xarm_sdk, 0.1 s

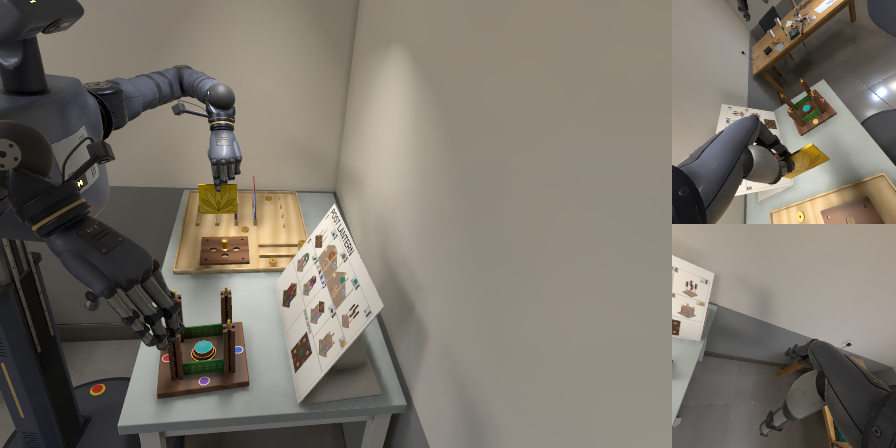R 400 -420 418, 0 0 -100, 97 -26 0, 96, tips 15 -12 123, 21 106 124, 4 106 125, -13 107 122, -28 104 102. L 360 181 308, -1 0 -100, -30 95 1, 0, tips 15 -37 125, 16 -52 126, 6 -44 69, -10 -41 61, -22 -40 55. Base. Camera 614 -836 817, 5 87 -50, 99 1 11
right.set_servo_cartesian([399.9, -419.9, 417.7, 179.8, -0.1, 75.0])
right.set_gripper_position(850)
right.move_thumb(15.0, -12.1, 123.1)
right.move_index(21.1, 105.7, 124.2)
right.move_middle(4.0, 106.3, 125.3)
right.move_ring(-12.5, 106.7, 121.6)
right.move_little(-28.1, 104.4, 102.2)
left.set_servo_cartesian([360.2, 180.5, 308.1, 179.6, -0.3, -162.6])
left.set_gripper_position(0)
left.move_thumb(15.2, -37.4, 124.9)
left.move_index(16.5, -52.3, 125.7)
left.move_middle(6.3, -43.7, 68.9)
left.move_ring(-9.9, -41.2, 60.8)
left.move_little(-21.7, -40.3, 54.9)
base.move(0.0, 0.0, 0.0)

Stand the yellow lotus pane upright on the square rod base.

right.set_servo_cartesian([399.7, -420.5, 417.2, 179.9, -0.2, 75.0])
right.move_thumb(14.9, -12.0, 123.1)
left.set_servo_cartesian([364.2, 125.7, 310.0, 180.4, -0.2, -163.5])
left.set_gripper_position(4)
left.move_thumb(15.2, -43.6, 123.2)
left.move_index(16.4, -52.1, 124.8)
left.move_middle(6.3, -43.7, 68.8)
left.move_ring(-10.0, -41.4, 60.7)
left.move_little(-21.4, -40.2, 54.8)
base.move(0.2, 0.0, 0.0)
